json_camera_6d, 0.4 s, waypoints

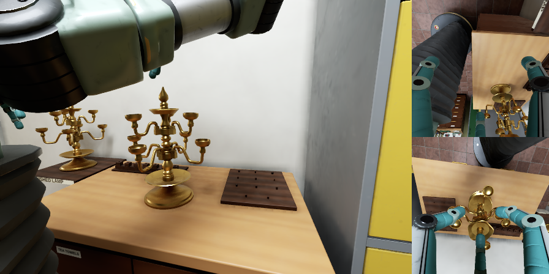R -142 -157 460, 2 98 18, -78 -10 62, 59, tips 0 -38 147, 32 19 146, -33 19 146. L -552 -36 522, 32 94 10, -28 -1 96, 142, tips 0 82 147, 71 -41 147, -71 -41 147. Base. Camera 1198, -2 -98 -18
{"right": {"position": [-0.142, -0.157, 0.460], "rotation": [-0.624, 0.153, -0.766, -0.781, -0.096, 0.617], "gripper": 0.059, "thumb": [0.000, -0.038, 0.147], "index": [0.032, 0.019, 0.146], "middle": [-0.033, 0.019, 0.146]}, "left": {"position": [-0.552, -0.036, 0.522], "rotation": [-0.906, 0.337, -0.256, -0.276, -0.010, 0.961], "gripper": 0.142, "thumb": [0.000, 0.082, 0.147], "index": [0.071, -0.041, 0.147], "middle": [-0.071, -0.041, 0.147]}, "base": [0.000, 0.000, 0.000]}

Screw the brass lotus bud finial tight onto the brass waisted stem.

{"right": {"position": [-0.145, -0.148, 0.438], "rotation": [-0.624, 0.146, -0.767, -0.781, -0.092, 0.618], "gripper": 0.059, "thumb": [0.000, -0.038, 0.146], "index": [0.032, 0.019, 0.147], "middle": [-0.033, 0.019, 0.147]}, "left": {"position": [-0.553, -0.036, 0.522], "rotation": [-0.906, 0.338, -0.257, -0.276, -0.010, 0.961], "gripper": 0.142, "thumb": [0.000, 0.082, 0.147], "index": [0.071, -0.041, 0.147], "middle": [-0.071, -0.041, 0.147]}, "base": [0.000, 0.000, 0.000]}
